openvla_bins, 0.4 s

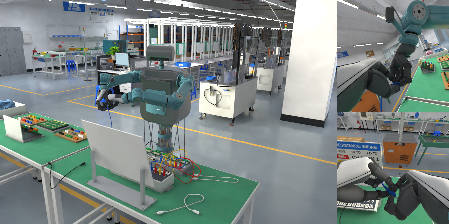R -381 -10 1689, 53 85 -1, -74 46 -49, 4, tips 18 33 105, 18 60 107, 6 45 63. L -378 -28 1672, -55 65 52, 83 46 31, 0, tips 15 -36 124, 16 -57 125, 6 -45 63. Base. Camera 832, 1 -96 -28

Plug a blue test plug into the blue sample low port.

128 128 128 128 128 128 29 127 126 128 128 130 128 128 127 135 128 128 128 128 128 128 0 128 128 128 128 128 128 128 128 128 128 128 128
